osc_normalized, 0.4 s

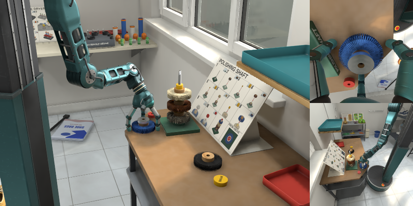R 293 271 20, 0 0 -100, -95 31 0, 123, tips 0 -70 153, 60 35 152, -60 35 153. Base. Camera 578 -1120 749, -15 90 -40, 99 16 0

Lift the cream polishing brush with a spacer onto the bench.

[0.010, -0.009, 0.269, 0.003, -0.015, 0.013, -0.84, 0.000, -0.036, 0.000, 0.036, 0.016, 0.000, -0.038, 0.021, 0.001, 0.000, 0.000, 0.000]
